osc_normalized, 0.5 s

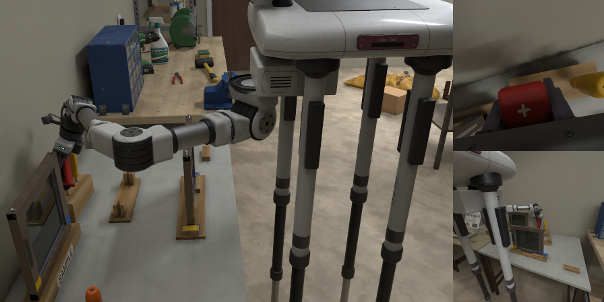R 838 -114 175, 43 -4 -90, -9 -100 0, 42. Base. Camera 364 1150 852, -4 -89 -45, -100 5 -1

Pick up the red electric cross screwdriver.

[0.001, -0.001, 0.163, 0.000, 0.000, 0.000, 0.42, 0.000, 0.000, 0.000]
